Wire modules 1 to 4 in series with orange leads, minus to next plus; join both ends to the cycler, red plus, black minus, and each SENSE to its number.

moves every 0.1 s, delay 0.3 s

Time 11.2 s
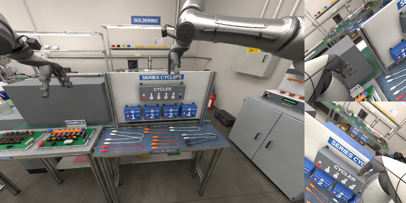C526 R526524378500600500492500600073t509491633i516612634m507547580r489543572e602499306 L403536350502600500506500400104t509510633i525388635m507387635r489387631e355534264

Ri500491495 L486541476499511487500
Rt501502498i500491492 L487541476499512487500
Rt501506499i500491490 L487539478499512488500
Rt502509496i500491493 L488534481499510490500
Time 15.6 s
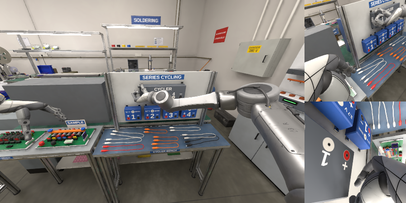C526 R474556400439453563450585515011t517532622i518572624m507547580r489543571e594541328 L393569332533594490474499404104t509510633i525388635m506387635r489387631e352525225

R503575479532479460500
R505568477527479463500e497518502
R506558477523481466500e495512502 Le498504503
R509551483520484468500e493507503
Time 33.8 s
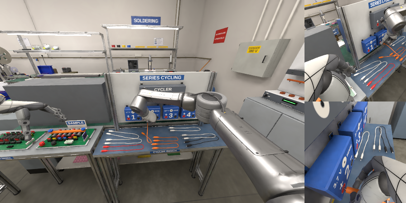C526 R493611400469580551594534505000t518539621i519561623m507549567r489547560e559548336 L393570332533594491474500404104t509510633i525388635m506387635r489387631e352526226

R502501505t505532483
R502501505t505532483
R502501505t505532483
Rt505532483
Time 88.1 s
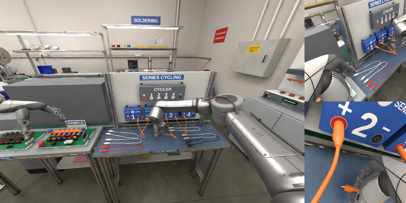C526 R512635389493599487548514586000t518540621i520562622m507547576r489543568e575550334 L393569332533594490474499404104t509510633i525388635m506387635r489387631e352525226

R502480476509517497500t503528487m500500497r500501497
R502479478508516496500t503528487m500500497r500501497
R502477481508516496500t503528487m500500497r500501498
R501475486508517497500t503528486m500501498
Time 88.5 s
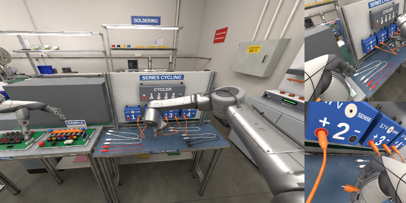C526 R512625380496600505571499571000t518540621i519562622m507547571r489544563e572540334 L393569332533594490474499404104t509510633i525388635m506387635r489387631e352526226

R500476498509517497500t503528486m500501498r500502499
R500479510509516496500t503528486m500501499
R499485519508516496500t503528486e470495500
R498491524508517497500t503528486e464495499
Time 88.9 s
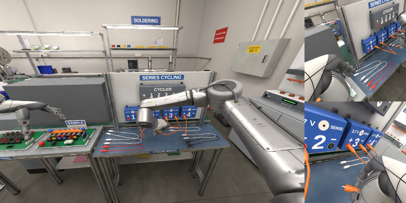C526 R513616375502599517584489553000t518540621i519562622m507548568r489545561e568536334 L393569332533594490474499404104t509510633i525388635m506387635r489387631e352526226

R498494526509516497500t503528486e464502499
R498497526510515497500t503528487e463508499
R498499526509514497500t503528486e463510497
R498500523507511498500t503528486e468513497
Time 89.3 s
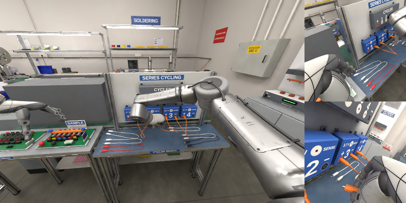C526 R513611385513595527594479529000t518540621i519562622m507548568r489546560e556533333 L393570332533594490474499404104t509510633i525388635m506387635r489387631e352526226

R499500513504506499500t503528486
Rt503528486
Rt503528486
Rt503528486
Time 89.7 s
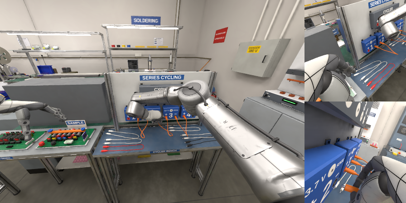C526 R512610395522591534596474508000t518540621i519562622m507548568r489546560e541536332 L393569332533594490474499404104t509510633i525388635m506387635r489387631e352525226

R501500499t503528486
R501500500t503530485i506471480
R500501502501504500500t503531484i506471479
R500502505502507501500t503531484i506470479
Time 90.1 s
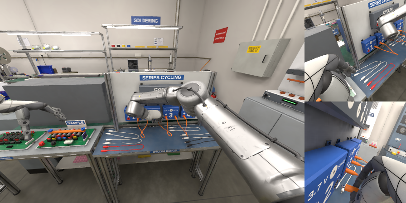C526 R512610396522591535596473507000t518540621i519562622m507548568r489546560e540537332 L393569332533594491474500404104t509510633i525388635m506387635r489387631e352525226

R500502506502505501500t504531484
R501500506501502500500t503531484
R501499503t503531484
R501498501t503531484
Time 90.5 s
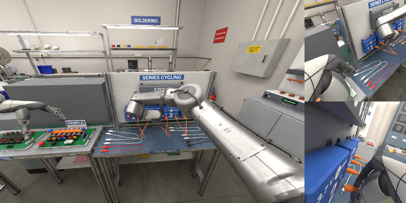C526 R512611398524591535597474501000t518540621i519563623m507548568r489546560e538540332 L393569332533594490474499404104t509510633i525388635m506387635r489387631e352526226

R501499501t503531484
Rt503531484
R501499501t503531484
R501499502t503531484
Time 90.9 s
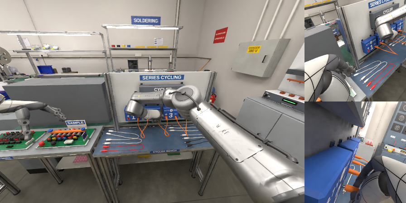C526 R511611400525590535596474500000t518540621i519563623m507548568r489546560e536541332 L393569332533594491474499404104t509510633i525388635m506387635r489387631e352525226

R501500503t503531484
R501500503t503531484
Rt503531484
R501499503t503530484
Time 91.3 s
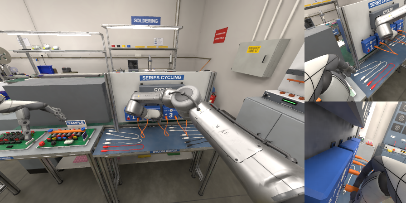C526 R511611400525590535596474500000t518540621i519563623m507548568r489546560e535541332 L393569332533594491474500404104t509510633i525388635m506387635r489387631e352526226

Rt503530484
R502500503t503530484
R502500504t503530485
R502500505t503530485
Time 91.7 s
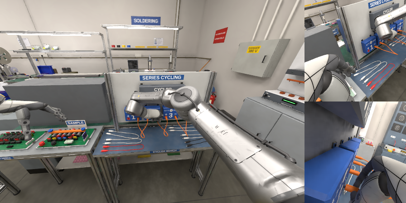C526 R511611401525590535596474500000t518540620i519563623m507548568r489546560e535542332 L393569332533594491474500404104t509510633i525388635m506387635r489387631e352526227

R502500505t503530485
Rt503531484
R502499503t503530484
R502499504t503530484
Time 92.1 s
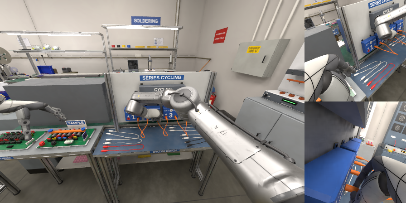C526 R511611402525590535596474500000t518540621i519563623m507548568r489546560e534542332 L393569332533594491474500404104t509510633i525388635m506387635r489387631e352526227

R502499505t503530484
R501499506t503530485
Rt504531484
R502499507t504531484
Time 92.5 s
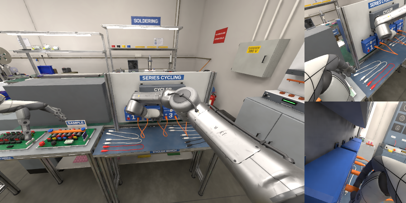C526 R511611402525590535596474500000t518540620i519563623m507548568r489546560e534543332 L393569332533594491474500404104t509510633i525388635m506387635r489387631e352526227

Rt504531484
Rt504531484
Rt504531484
Rt504531484
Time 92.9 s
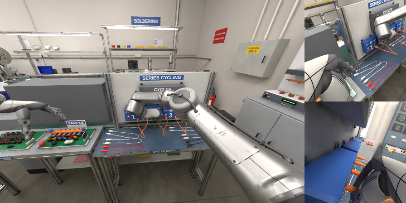C526 R511612403525590535596474500000t518540620i519563623m507548568r489546560e533543333 L393569332533594491474500404104t509510633i525388635m506387635r489387631e352526228

Rt502524489i505476485
R502499502t501508497i502491496
R501500498t500499500i500499500
R501500498i500501500
R501499497t500499500
R501498496i500500499
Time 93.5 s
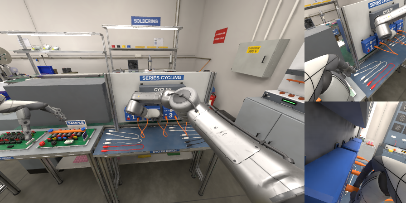C526 R511612402525590536596474500000t518540621i519564623m507548568r489546560e534543332 L393569332533594491474500404104t509510633i525388635m506387635r489387631e352526227

R501496495t500498500i500501499
R499491492t500497500i500502499
R497485488499499500500t500497500i500502500
R494477481499494501500i500502500m500499503r500499503
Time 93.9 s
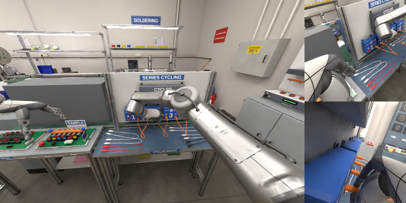C526 R511611401525590535596474500003t518538621i519566623m507548568r489546560e535541332 L393569332533594490474499404104t509510633i525388635m506387635r489387631e352525226

R491472474499488503500t499498501i499502501m500499507r500499506
R485471472499484504500t499498501m500498508r500499506
R478474473499483504500t499498501m500499507r500499506
R469482475498483504500m500500505r500498505
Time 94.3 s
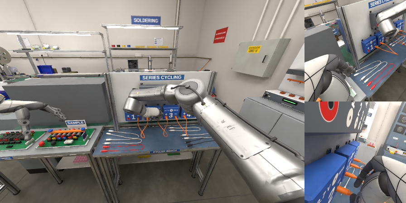C526 R508602393519591537597476510007t517535621i519568623m507547571r489546563e541531331 L393569332533594490474499404104t509510633i525388635m506387635r489387631e352525226

R464491477498483504500t500499500m500501504
R462500480498482504500t500499500r500499502
R462506482499482504500
R463511485499482504500
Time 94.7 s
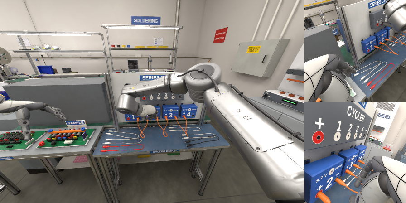C526 R496595384506592538593481532009t517533622i518569624m507546578r489544570e543522329 L393569332533594490474499404104t509510633i525388635m506387635r489387631e352526226

R463516486499482504500
R464520487499482505500
R465523488499482505500
R467524489499482505500
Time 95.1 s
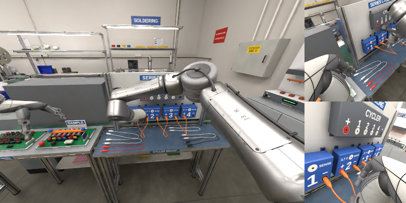C526 R479599377491593536582486556010t517532622i518569624m507547580r489543571e539521328 L393569332533594490474499404104t509510633i525388635m506387635r489387631e352526226

R467526489499482504500
R468527490499482504500
R469529490499482505500
R470529490499482505500
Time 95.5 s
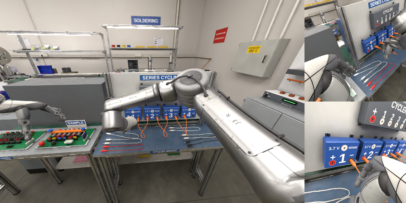C526 R462609371476592530564492576010t517532622i518569624m507547580r489543571e535526329 L393569332533594490474499404104t509510633i525388635m506387635r489387631e352526226

R471530490499481505500
R471530490499482505500
R471530488499482504500
R472525488500484504500
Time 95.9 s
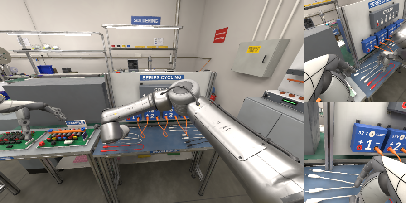C526 R447622367464591520541497591010t517532622i518569624m507547580r489543571e531535330 L393569332533594490474499404104t509510633i525388635m506387635r489387631e352526226

R475519489500488504500
R486510493500493502500
hold
R502500500500500501500
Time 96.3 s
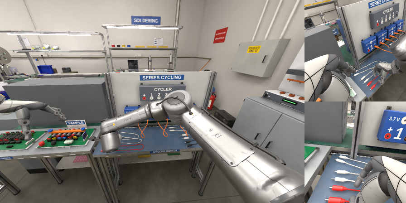C526 R434634361456589508517499598010t517532622i518569624m507547580r489543571e527545330 L393569332533594490474499404104t509510633i525388635m506387635r489387631e352526226

R502499500
R500500500
R494506499500501501500
R489512498500502501500
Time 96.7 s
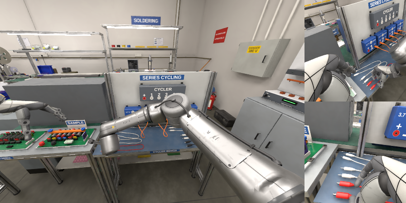C526 R431636360454589506513500599010t517532622i518569624m507547580r489543571e526548330 L393569332533594490474499404104t509510633i525388635m506387635r489387631e352526226

R489513498
R493511498
R497506496
R500502494
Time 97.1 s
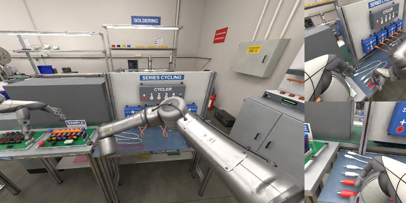C526 R428640360453588507515500599010t517532622i518569624m507547580r489543571e523551329 L393569332533594490474499404104t509510633i525388635m506387635r489387631e352526226

R501503494
R501504497
R501503499
hold
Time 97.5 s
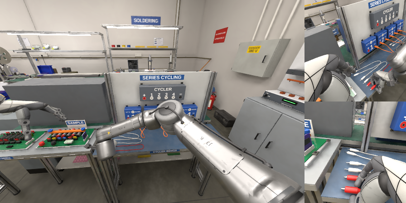C526 R426643358453588507515500599010t517532622i518569624m507547580r489543571e520554327 L393569332533594490474499404104t509510633i525388635m506387635r489387631e352526226

Ri500501501
hold
Rt500501500i500500501
Rt501504500i500497501
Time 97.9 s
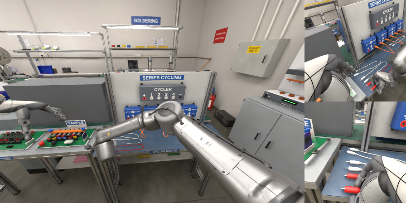C526 R426643359453588507515500599010t517532622i518569623m507547580r489543571e520555328 L393569332533594490474499404104t509510633i525388635m506387635r489387631e352526226

R501502499
Rt501504500i500497501
Rt500499500i500497501
Rt500499500i500497501
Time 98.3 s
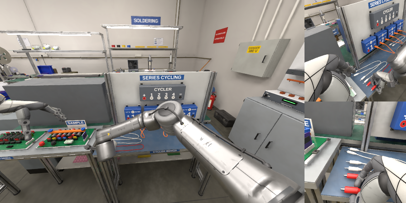C526 R426643359453588507515500599006t517535622i519566623m507547580r489543571e520555328 L393569332533594490474499404104t509510633i525388635m506387635r489387631e352526227

Ri500497501
R500498498i500497501
R502494498t500501500i499501501
R511491503499504501500t501507498i501496497m500500499r500500499
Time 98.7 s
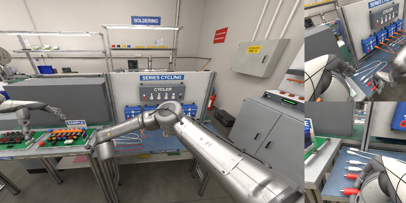C526 R426644359453588507515500599005t517534622i519563623m507547580r489543571e520555327 L393569332533594490474499404104t509510633i525388635m506387635r489387631e352526227

R521489507498509502500t501512496i502490494m500500496r500500497
R524488508497513502500t500508498i501493497
R523487508497516503500t500507498m500500497r500500497
R520484508496518503500t500509498i501492497m500500497r500500497
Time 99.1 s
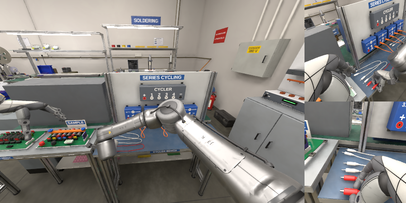C526 R429641360453588508519501598002t517536622i519562623m507547579r489543571e522553328 L393569332533594490474499404104t509510633i525388635m506387635r489387631e352526226

R518482508496518503500t501511496i502490495m500500497r500500497
R515480508496518503500t501512495i502488494m500500497r500500497
R513478507496518503500t501514495i503487493m500500497r500501497
R510476508496518503500t501515494i503486492m500500497r500501497
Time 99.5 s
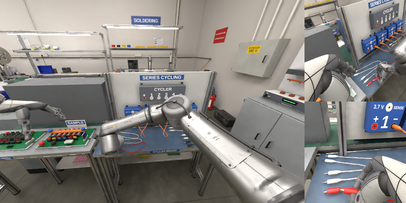C526 R438635364452586515543508590001t517537622i519561623m507547575r489543566e527550330 L393569332533594490474499404104t509510633i525388635m506387635r489387631e352526226

R509476508496518503500t501515495m500500497r500501497
R507476508496518503500t501516494i501485492m500500497r500501498
R507476508497518503500t501516494m500501498
R507476510497517503500t501516494m500501498r500502499
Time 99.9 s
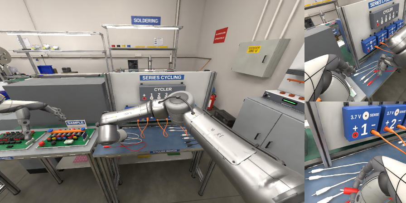C526 R443625368453585523565516574001t518537621i521561622m507547571r489544563e529546330 L393569332533594490474499404104t509510633i525388635m506387635r489387631e352526226

R508478512496517503500t501516494
R510481514496518503500t501516494
R512484516496518503500t501516494
R513489518497518503500t501516494
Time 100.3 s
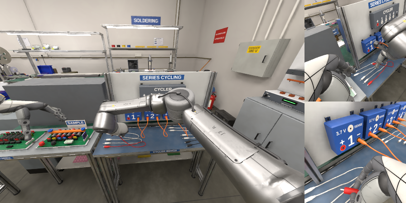C526 R446615373456584531582523553001t518538621i519561622m507548568r489546561e528542330 L393569332533594490474499404104t509510633i525388635m506387635r489387631e352526226

R514493520497518503500t501516494
R514497520497518503500t501516494
R515500520497517503500t501516494
R515502519497515502500t501516494i503485493
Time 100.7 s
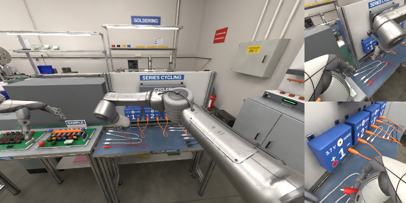C526 R451610381462585537592529527001t518538621i519561622m507548567r489547560e526542329 L393569332533594490474499404104t509510633i525388635m506387635r489387631e352526226

R513503517498512502500t501516494
R508502510t501516494
R504500502500502501500t502516494i498486492
Rt502514494i497488493
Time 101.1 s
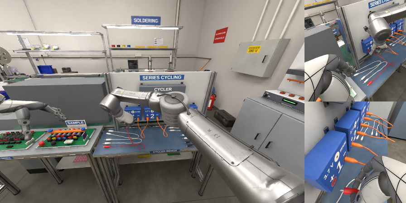C526 R458610391469585542594534501001t518538622i524560623m507548567r489547560e522546328 L393569332533594490474499404104t509510633i525388635m506387635r489387631e352526226

Rt501509497i495493496
R501499499t501507497i496495497
Rt502507498
hold
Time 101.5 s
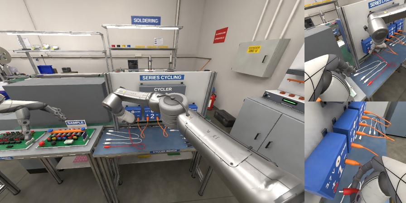C526 R459611392469585542594535499001t518538622i523560623m507548567r489547560e522547328 L393569332533594490474499404104t509510633i525388635m506387635r489387631e352526226

Rt502507498
R501498500500501500500t502510496i502490495m500500501
R501498504499504500500t502513495i502487494
R500498506498505500500t502514495
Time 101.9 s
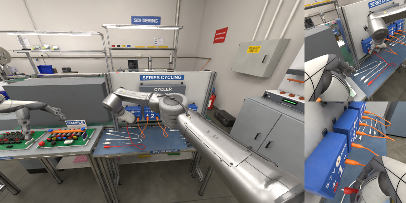C526 R459611392469585542594535499002t518537622i519562623m507548567r489547560e522547328 L393569332533594490474499404104t509510633i525388635m506387635r489387631e352526226

R500499505499503500500t503516494i503485493
R501499503t503519492i504483490m500500499
R502499502t502514495i502486493
R502499500501501500500i502487493
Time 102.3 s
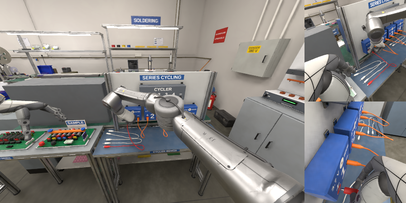C526 R459610394471586542594534493001t518538622i519561623m507548568r489547560e518548326 L393569332533594490474499404104t509510633i525388635m506387635r489387631e352526226

R501499500t502515494i503486492
R501499501501500500500t503519492i504483490
R501499501502500500500t503521490i504480488
R502499501t503524489i505477486
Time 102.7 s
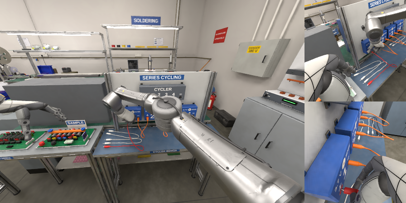C526 R458611396472586543594534493001t518538622i519561623m507548567r489547560e516549325 L393569332533594490474499404104t509510633i525388635m506387635r489387631e352526226

R502499501t504527487i506475484
R502499502t504530485i506473481
R502500503t504530485
Rt504530485
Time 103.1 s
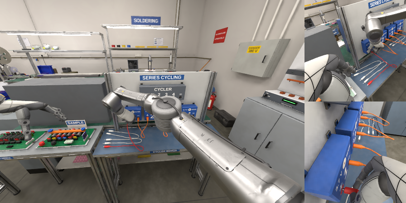C526 R458611396472585544594534493000t518538622i519561623m507548567r489547560e516549325 L393569332533594490474499404104t509510633i525388635m506387635r489387631e352526226

R503500503t504529485
R503500504t504529485
R503500504t504529485i506473482
R504499504t504529485
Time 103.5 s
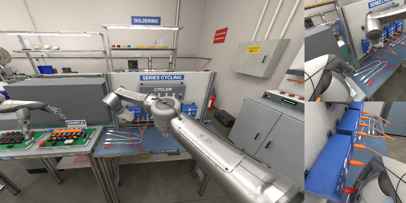C526 R458611397472585544594534493000t518538622i519561623m507548567r489547560e515549325 L393569332533594491474500404104t509510633i525388635m506387635r489387631e352526227

R504500504t504530485
Rt504530485
R503500504t504530485
R503500505t504530485
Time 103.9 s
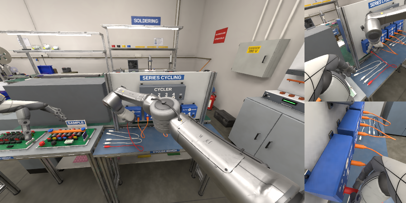C526 R458611398472585544594534493000t518538622i519560623m507548567r489547560e514549325 L393569332533594491474500404104t509510633i525388635m506387635r489387631e352526227

Rt504530485
R503500506t503530485i506473481
R503500507t503530485
Rt503529485
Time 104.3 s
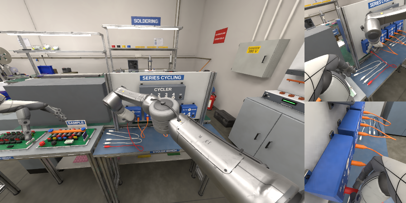C526 R458611398472585544594534494000t518538622i519561623m507548567r489547560e514550325 L393569332533594491474500404104t509510633i525388635m506387635r489387631e352526227

Rt503529485
Rt503529485
Rt503529485
Rt503529485
R503500505t501517493i503484491
